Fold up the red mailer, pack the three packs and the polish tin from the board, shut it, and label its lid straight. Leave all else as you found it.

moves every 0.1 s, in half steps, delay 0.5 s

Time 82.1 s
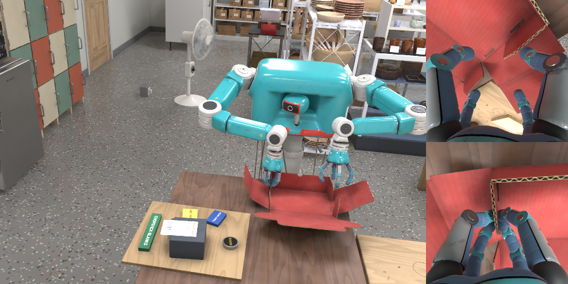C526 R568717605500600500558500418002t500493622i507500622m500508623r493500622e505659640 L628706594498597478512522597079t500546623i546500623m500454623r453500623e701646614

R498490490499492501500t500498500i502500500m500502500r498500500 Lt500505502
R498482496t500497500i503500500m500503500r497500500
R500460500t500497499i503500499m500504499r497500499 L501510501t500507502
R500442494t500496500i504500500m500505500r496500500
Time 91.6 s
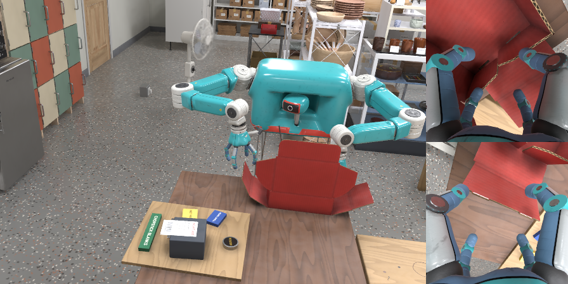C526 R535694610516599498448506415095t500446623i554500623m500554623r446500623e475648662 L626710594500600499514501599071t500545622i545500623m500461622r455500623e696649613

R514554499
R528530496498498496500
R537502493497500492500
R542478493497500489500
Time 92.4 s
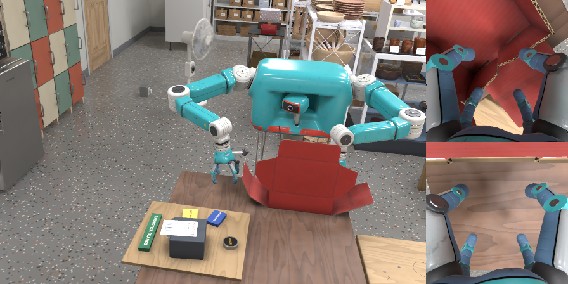C526 R524714609517598497420512442095t500446623i554500623m500554623r446500623e472655668 L626710594500600499514501599072t500546622i545500623m500461622r455500623e696649613

R574466487
R577476487
R577494487498500490500
R574520487495500476500e526534483
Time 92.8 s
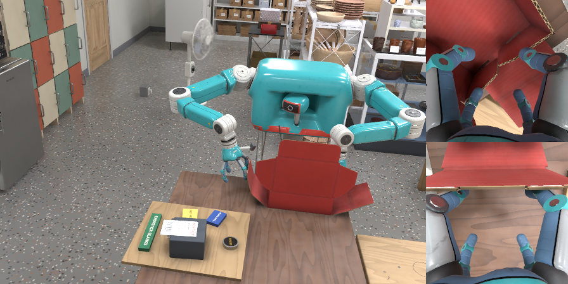C526 R535707607531595494422522442095t500446623i554500623m500554623r446500623e473656666 L626710594500600499514501599072t500546622i545500623m500460622r455500623e696649613

R558526491496500475500
R527514495498500487500
hold
hold
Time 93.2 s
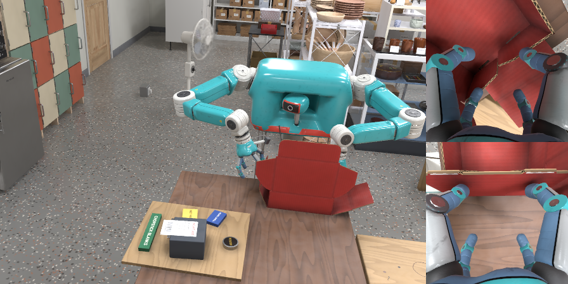C526 R551700604536593494423526441094t500446623i554500623m500554623r446500623e480656658 L626710594500600499514501599072t500546622i545500623m500460622r455500623e696649613

hold
hold
R500500500
hold
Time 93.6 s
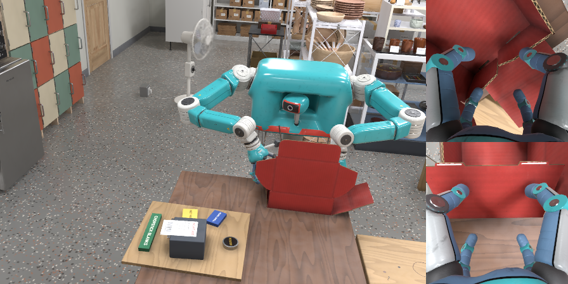C526 R563704602549587492428535440095t500446623i554500623m500554623r446500623e484662655 L626710594500600499514501599072t500546622i545500623m500460622r455500623e696649613

hold
R506514497498498487500
R511528494496498475500
R518528495
R527520495500500500500t500503500i497500500m500497500r502500500
R532516494504500517500t500506500i493500500m500494500r506500500
R529516495507500531500t500512500i483500500m500484500r516500500
R520514496507500537500t500521497i469500496m500471495r530500495
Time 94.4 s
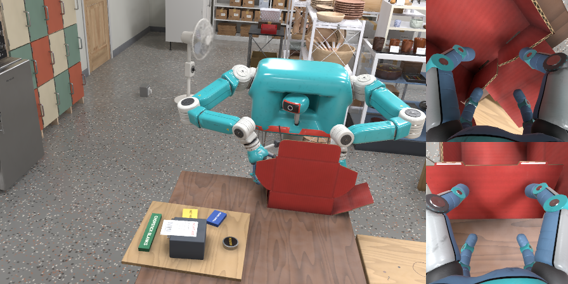C526 R564705602552585491430537440095t500446623i554500623m500554623r446500623e483664657 L626710594500600499514501599072t500546622i545500623m500460622r455500623e696649613

R513514498506500538500t500526494i462500491m500464490r536500490
R510516498504500534500t500493500i506500500m500507500r493500500
R510518498504500531500t500489502i513500502m500511502r487500502
R506518500500500527500t500486503i523500503m500521503r477500503
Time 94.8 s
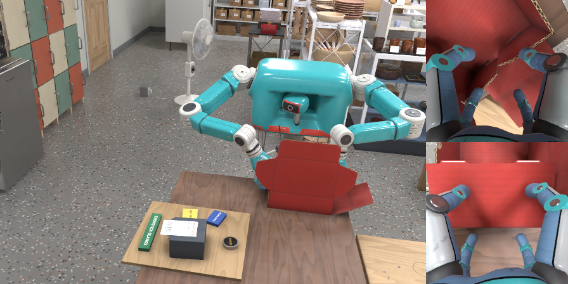C526 R569710601554583491431539439090t500448623i554500623m500551623r448500623e487668655 L626710594500600499514501599072t500546622i545500623m500460622r455500623e696649613

R500512500497500521500t500498501i512500501m500510501r494500501
R499508501492500517500i504500500m500502500r501500500
R497510503489500517500t500504500i497500500m500496500
R497508503486500515500r505500500
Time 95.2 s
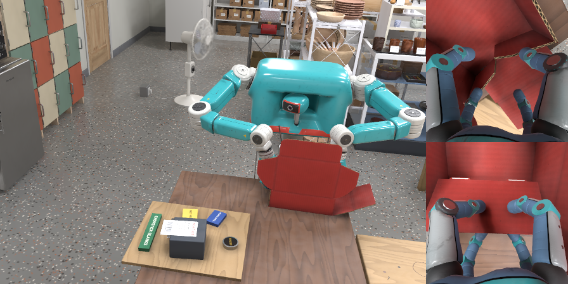C526 R571714600530595495422521441048t500469620i528500620m500530620r472500620e496663645 L626710594500600499514501599073t500546622i545500623m500459622r455500623e696649613

R497506503484502512500t500502500i492500500m500495500r505500500
R496506502484502512500t500499500i495500500m500495500r505500500
R496504502484502512500t500499500i492500500m500495500r505500500e504492496
R497504503484502512500i495500500m500495500r505500500
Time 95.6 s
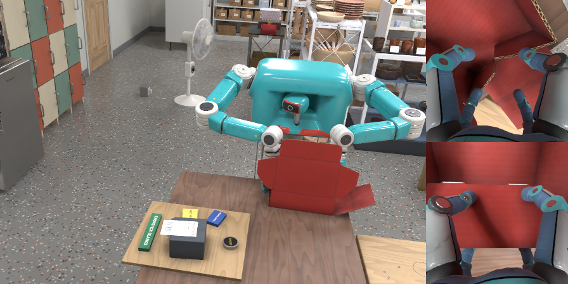C526 R571717600513599493420506441078t500457623i549500623m500548624r455500623e502661641 L626710594500600499514501599073t500546622i545500623m500459622r455500623e695649613

R497504503484502512500i495500500m500495500r505500500
R496506504483500509500i495500500m500495500r505500500
R494506503482500505500i495500500m500494500r505500500
R493506502480500504500i495500500m500494500r505500500
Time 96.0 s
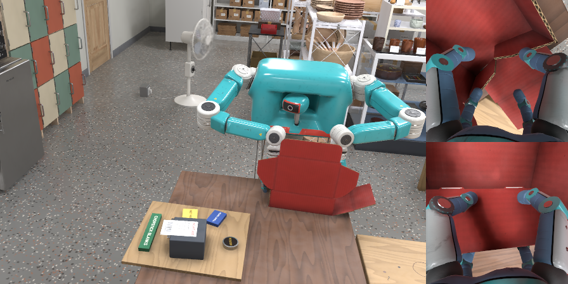C526 R570719601503598481419491442071t500458623i542500623m500542624r460500623e503661641 L626710594500600499514501599073t500546622i545500623m500459622r455500623e695649613

R493506502482500505500i495500500m500494500r505500500
R492508503483500504500t500501500i495500500m500494500r505500500
R492510503483500504500t500501500i495500500m500494500r505500500
R492510503485500505500i497500500m500494500r505500500
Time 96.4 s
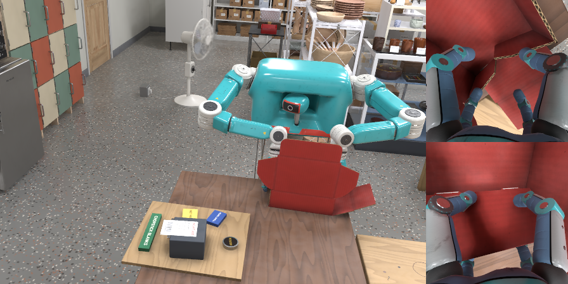C526 R570720601495595469420478445066t500457623i536500623m500537624r466500623e504660640 L626710594500600499514501599073t500546622i545500623m500459622r455500623e695649613

R492508503486500503500t500506499i492500497m500492497r507500497
R492508503489500503500t500518496i476500489m500478489r522500489
R490510502492500503500t500529492i464500479m500468479r532500479e499504501
R492510500494500503500t500528491i465500478m500471480r529500480
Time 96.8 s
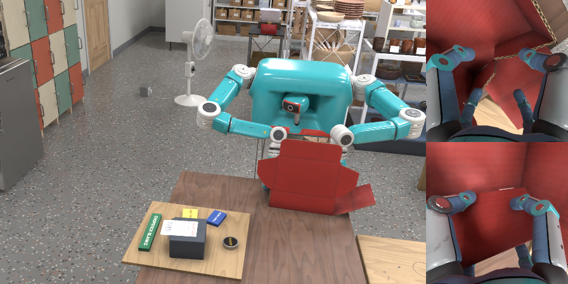C526 R569720601494590456420469448061t500456623i531500623m500530624r472500623e503662641 L626710594500600499514501599073t500545622i545500623m500459622r455500623e695649613

R496508502t500518493m500477484r522500485
R500504503t500509496i471500481m500482488r518500488
Rt500506498r516500489
hold
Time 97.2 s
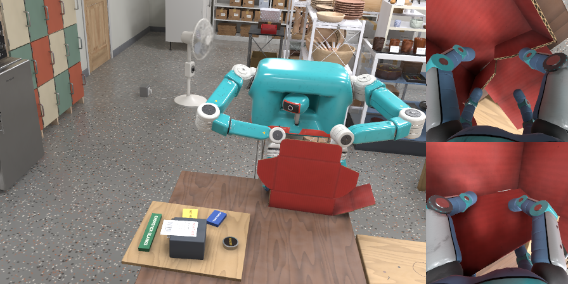C526 R568722602492584447421462452044t500461622i526500622m500518620r482500620e502664643 L626710594500600499514501599072t500545622i545500623m500459622r455500623e695649613

hold
Rt500506497
hold
hold
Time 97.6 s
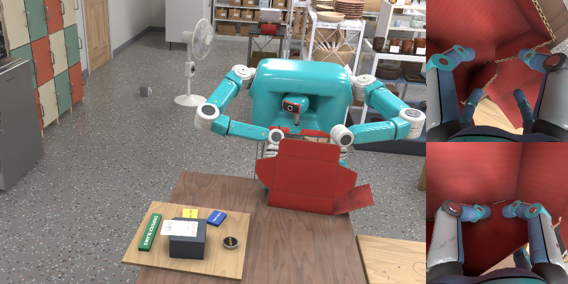C526 R567723601491582444421460454015t500480617i518500620m500508615r493500615e501664643 L626710594500600499514501599072t500545622i545500623m500459622r455500623e696649613

R503502503505500513500
R504500501505500527500
R504500501506500532500
R504500501505500529500
R504506501505500518500
R501514501m500483487
R501520501i474500482e514504497
R501524501
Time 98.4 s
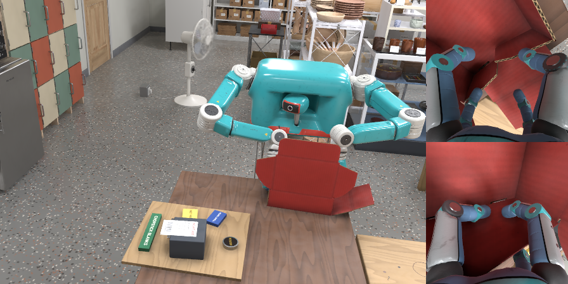C526 R567723601483582445425453453015t500480618i518500620m500508616r493500615e506664640 L626710594500600499514501599072t500545622i545500623m500459622r455500623e696649613

hold
hold
R501526501t500501500i481500488m500489493r509500494
Rt500497502i486500493m500494497r504500498
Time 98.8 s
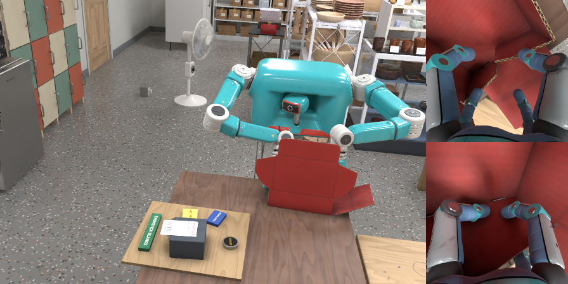C526 R567723602474581447431446452017t500479618i517500619m500509616r493500615e510663638 L626710594500600499514501599073t500544622i545500623m500458622r455500623e696649613

Rt500493503i491500495m500498499r500500499
Rt500491503i494500497m500501500r497500501
Rt500493502i496500498m500503501r495500502
R501524499t500495501i497500499m500504502r495500503
R501522499496504507500t500502500i493500499m500499501r500500502
